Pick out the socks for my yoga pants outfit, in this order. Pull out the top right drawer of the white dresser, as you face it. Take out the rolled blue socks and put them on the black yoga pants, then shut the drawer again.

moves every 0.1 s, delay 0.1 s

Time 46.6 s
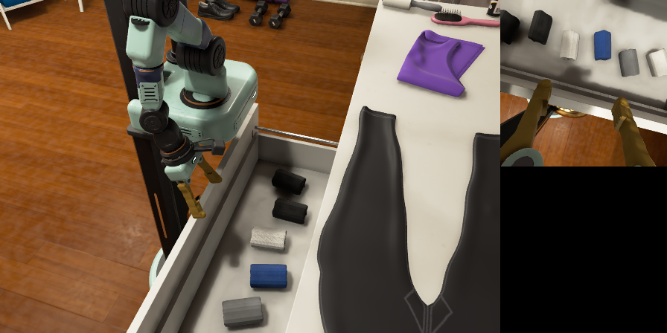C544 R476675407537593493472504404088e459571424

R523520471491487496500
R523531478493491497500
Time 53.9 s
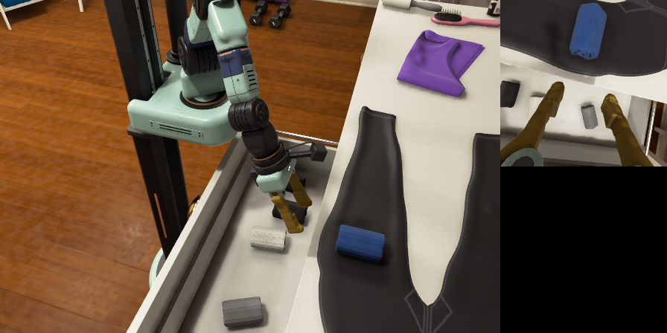C544 R518658382541589479467493406055e484568427

R445513511
R445514510502500501488
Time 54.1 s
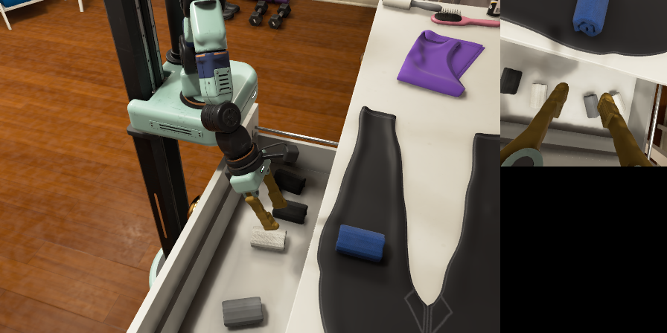C544 R507660385541589481467495406044e479567427

R445515510502500501500
R445515511502500501488
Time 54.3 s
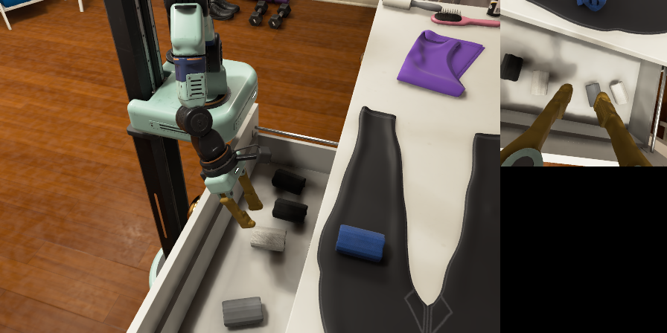C544 R495663387542589481467496406033e473568426

R446514511502500501500
R446514510502500502488
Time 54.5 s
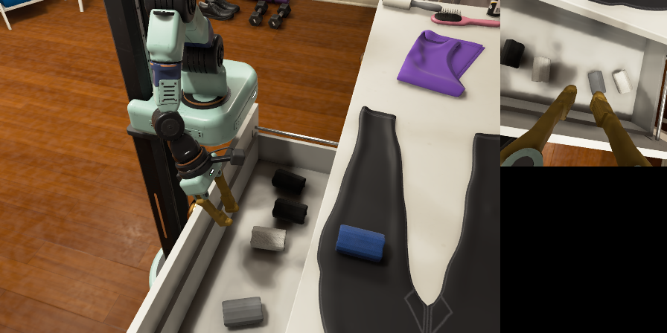C544 R484666389542589482467497406021e466569424

R445514510503500502500
R446515509503500502489
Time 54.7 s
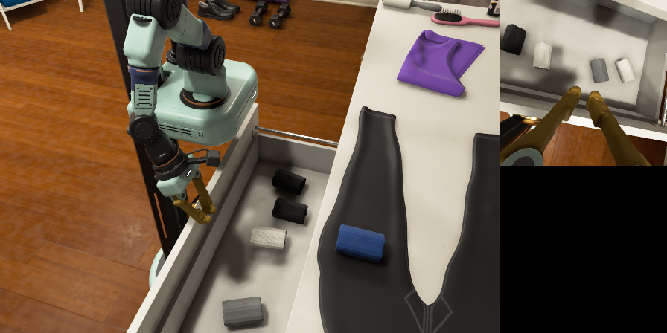C544 R473668391542589483467498406010e459571424

R452520508502500501500
R460526507
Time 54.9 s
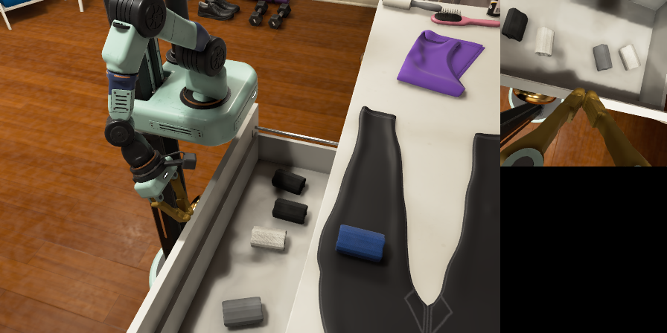C544 R462672393542589485467499405000e452574424

R476535504
R491541501501500502500
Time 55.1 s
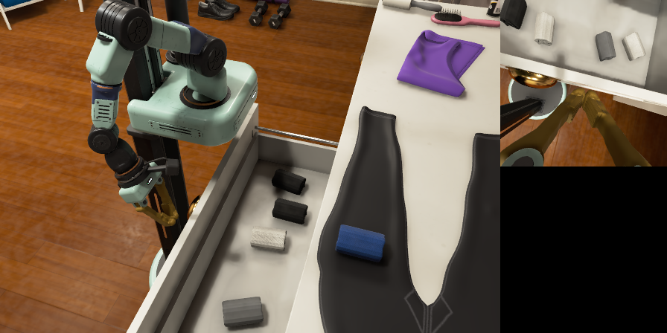C544 R454678395543589485468500405000e445579423

R500538500
R502529500
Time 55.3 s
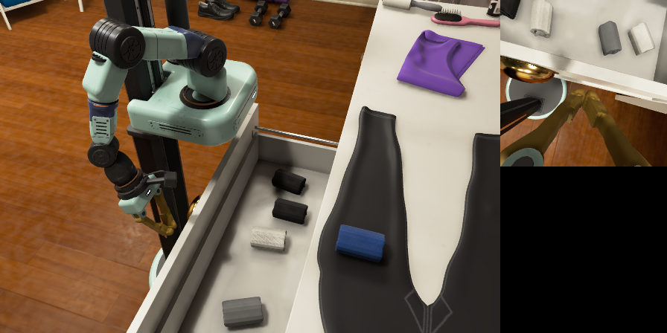C544 R453687395543589486468500405000e442586420

R501516500
hold
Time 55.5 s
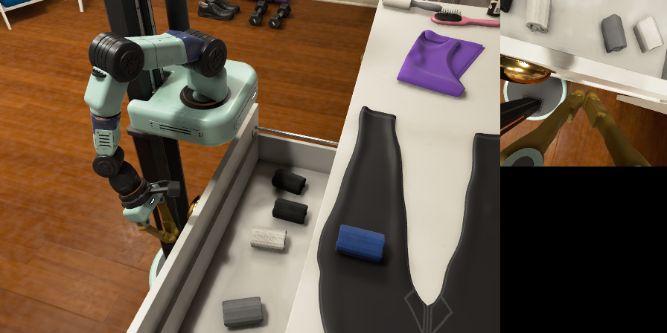C544 R454692395542590486468500405000e440591418

hold
hold
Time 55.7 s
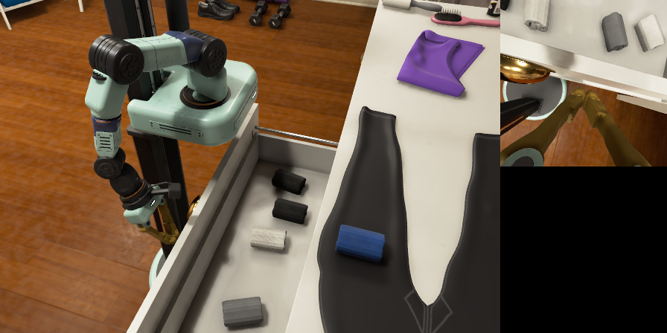C544 R454692395542590486468500405000e440592417

R504500499
R508500497
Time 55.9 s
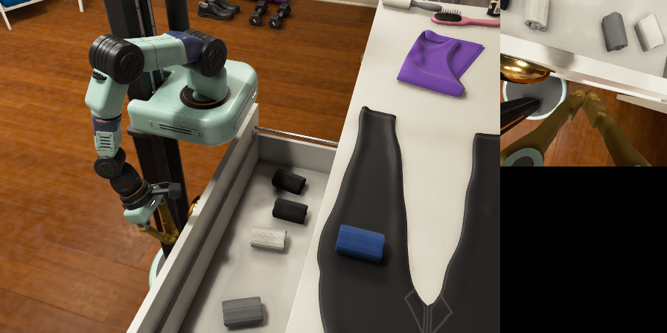C544 R454692395542590486467500405000e440592417

R511500496
R511500497
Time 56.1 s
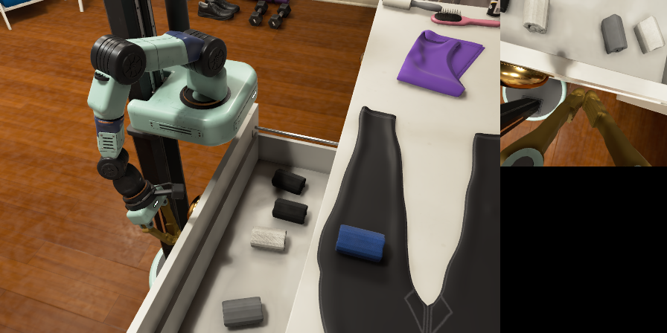C544 R456692394541590486467500405000e441592417

R511500497
R514500496500500499500
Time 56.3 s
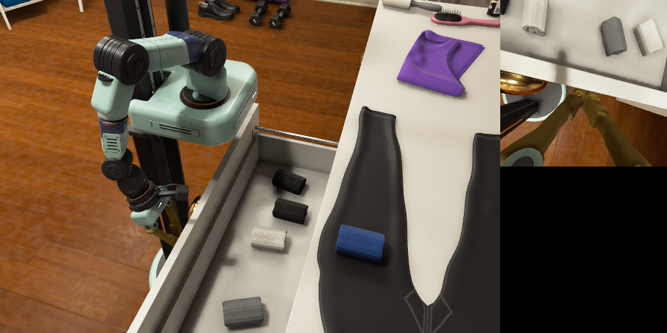C544 R458693393541590486467500405000e443591416

R521500493500500498500
R528500491
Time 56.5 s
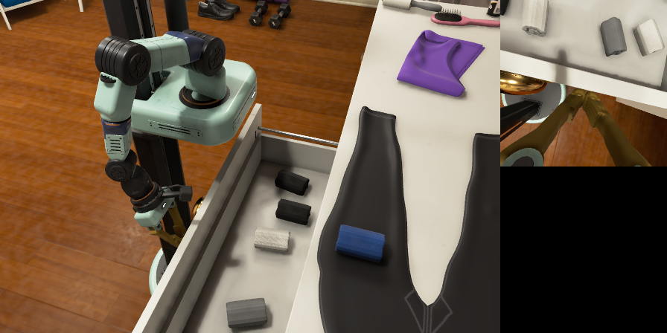C544 R460693392542590485467500405000e444591415

R538500488499500497500
R546500485499500496500
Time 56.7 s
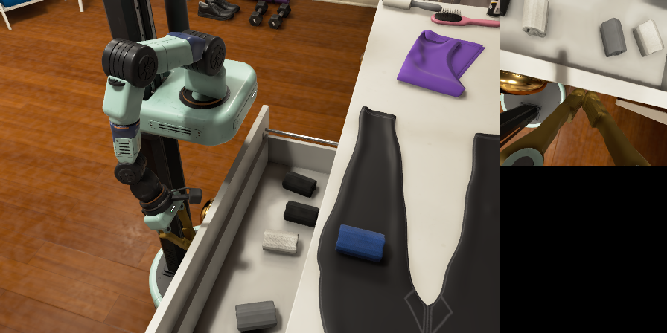C544 R467693390542589485467500406000e448591413

R552500483499500496500
R554500483499500496500
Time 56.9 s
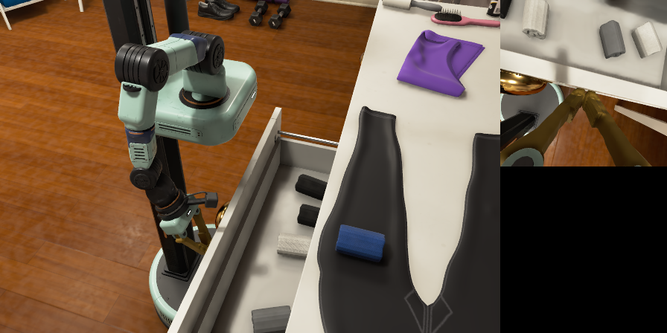C544 R477693387545588485467500406000e453592410

R554500483499500496500
R553500483498500496500
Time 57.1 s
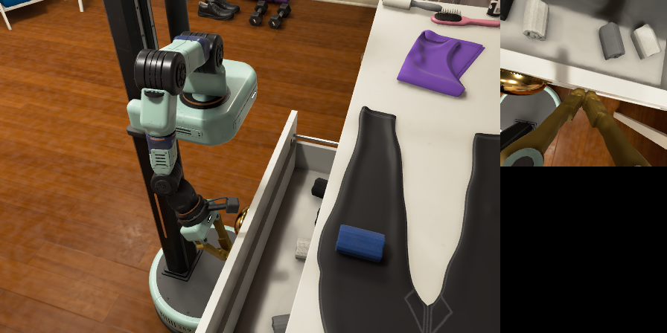C544 R488693383547587484467500406000e461593407

R552500483498500496500
R550500483499500496500
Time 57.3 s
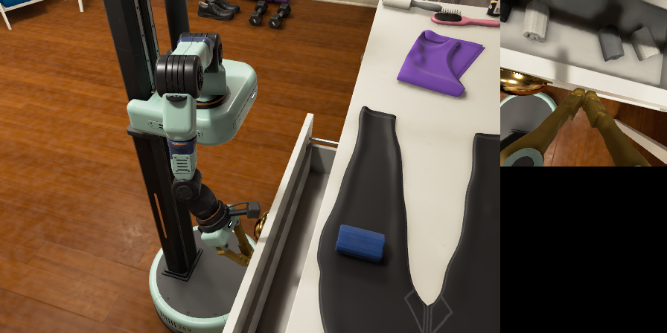C544 R499693379549586483467500406000e469594406

R543499485499500496500
R536499488499500497500
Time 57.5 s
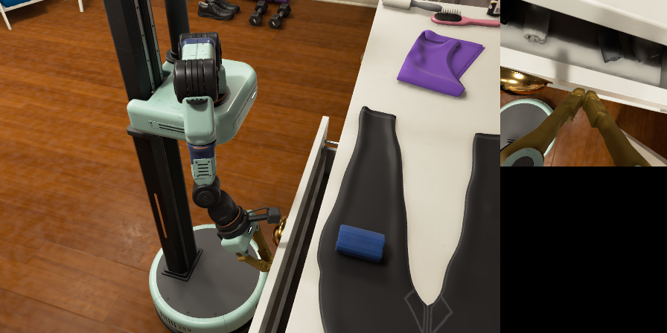C544 R509693376551584483467500405000e476596405

R528499490499500498500
R523500492
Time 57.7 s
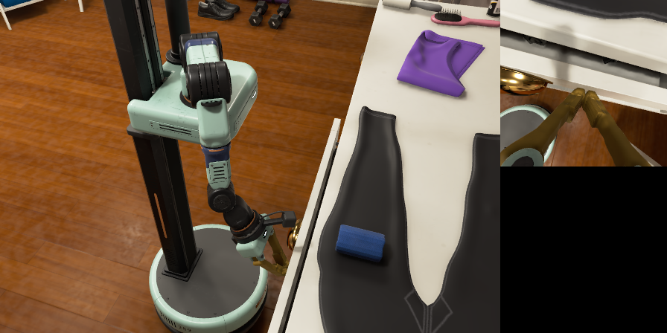C544 R516693374552583482467500405000e480597405

R520500492
R518500493
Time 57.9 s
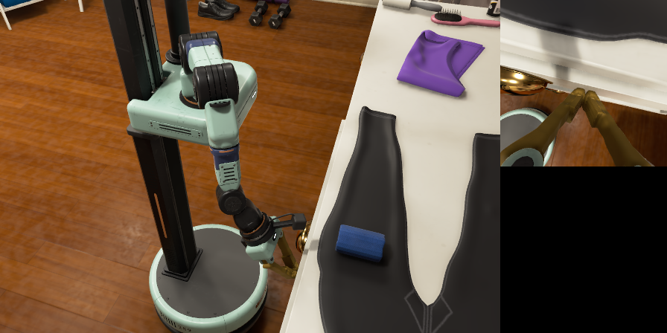C544 R520693372553583482467500405000e483599405

R511500495
hold
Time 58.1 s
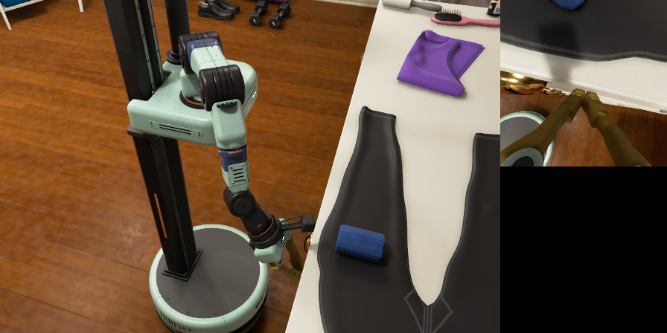C544 R524693371553583482468500405000e486600406

hold
hold
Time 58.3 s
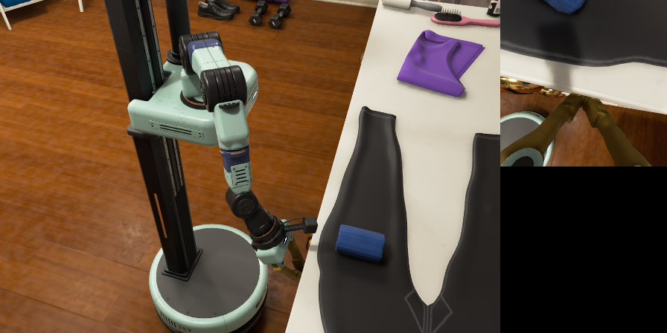C544 R524693370553583482468500405000e486600406

R500500500
hold
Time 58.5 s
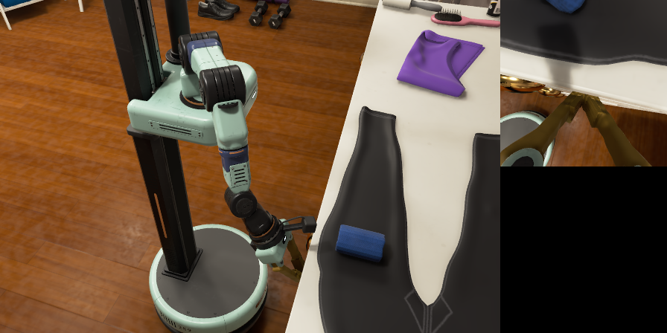C544 R524693370553583482468500405000e486600406

R495496502500500500540
R486488505500500501540
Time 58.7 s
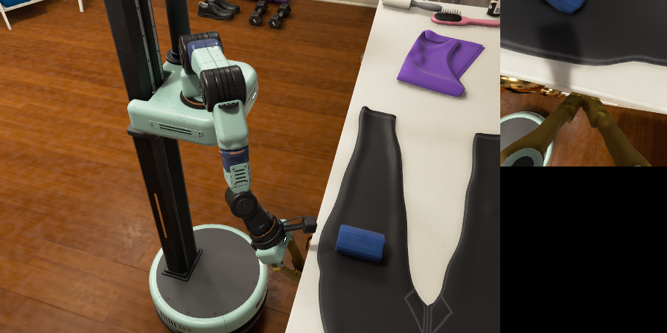C544 R524693371553583482468500405000e486600406

R476479508500500501540
R467473510501500502540
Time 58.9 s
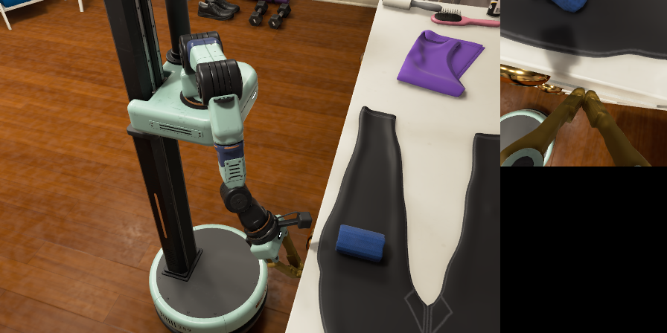C544 R520689372552583482467500405000e485597406

R463470512501500502540
R463469513501500502540
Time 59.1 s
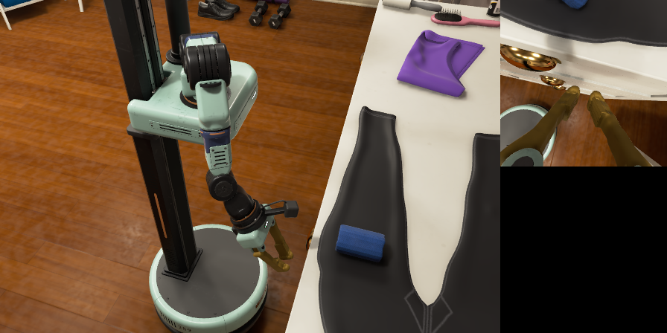C544 R513683374551584482467500406026e480590408

R467473512501500502540
R473479509502499502540
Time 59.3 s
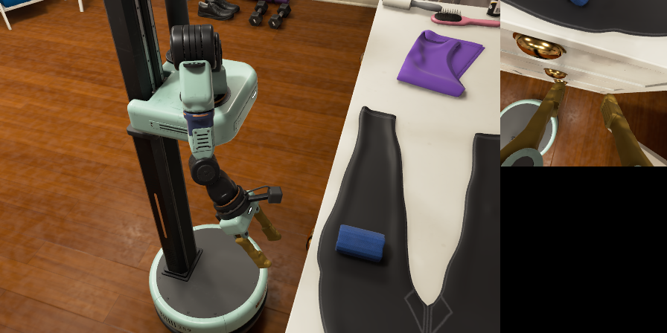C544 R505676377550584482467499406059e475583411

R483487506502499502531
R493495503
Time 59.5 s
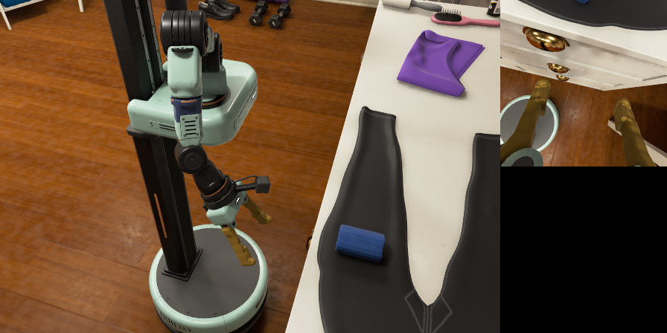C544 R500672379549585483467500405098e472579414

hold
hold
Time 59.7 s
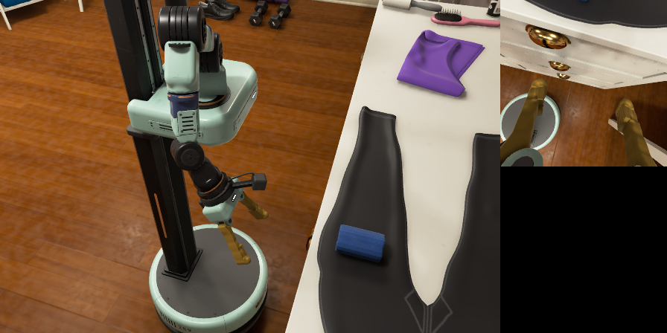C544 R499672379549586483467500405100e471577415

hold
R499500500
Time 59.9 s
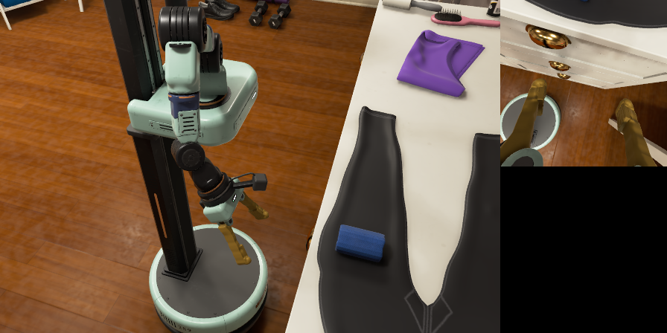C544 R499672379549586483467500405100e471578415

hold
hold
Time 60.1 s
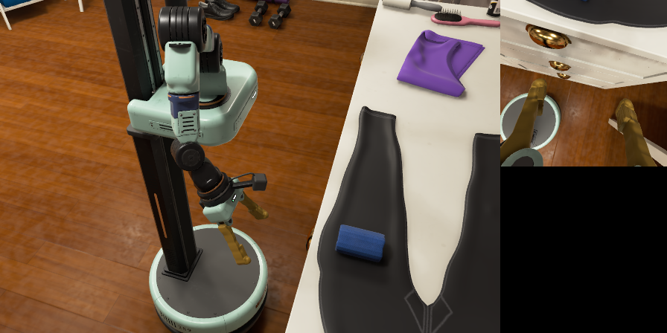C544 R499672379549586484468500405100e471578415

hold
hold
